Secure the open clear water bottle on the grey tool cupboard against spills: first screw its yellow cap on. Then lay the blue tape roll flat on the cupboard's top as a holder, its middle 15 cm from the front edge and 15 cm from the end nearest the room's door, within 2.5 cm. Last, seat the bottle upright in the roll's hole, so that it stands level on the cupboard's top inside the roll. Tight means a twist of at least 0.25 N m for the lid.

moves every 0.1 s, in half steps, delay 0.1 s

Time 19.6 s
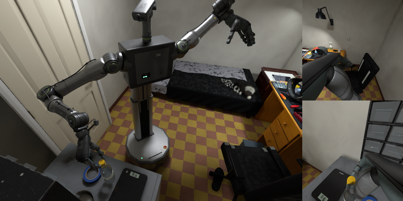C540 R432676335550586492484499401015t518533648i518578649m508554575r488551567l474549561e341633419 L627564454495576435400497503114t518513647i525376648m505376649r485375645l467377622e634546565

R501510503
R499508502
R499508502
R499506502
R499508502
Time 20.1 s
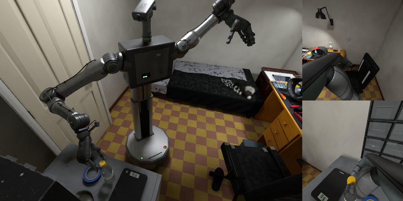C540 R432679334550586492484499401015t518533648i518578649m508554575r488551567l474549561e342637420 L627564454495576435400497503114t518513647i525376648m505376649r485375645l467377622e634546565

R499506502
R499508502
R499498502t501508498i501492498
Rt501509498i502490498
hold
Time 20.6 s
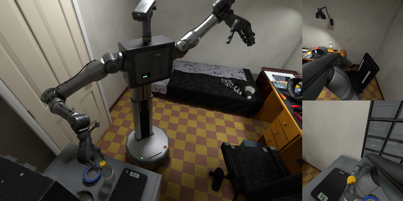C540 R432679335550586491484499401014t518534648i518578649m508554575r488551567l474549561e343638420 L627564454495576435400497503114t518513647i525376648m505376649r485375645l467377622e634546565

Rm500500499
Rl500501499
hold
Rt500507498i500492498
R500500504500508500500t500509498i500491498
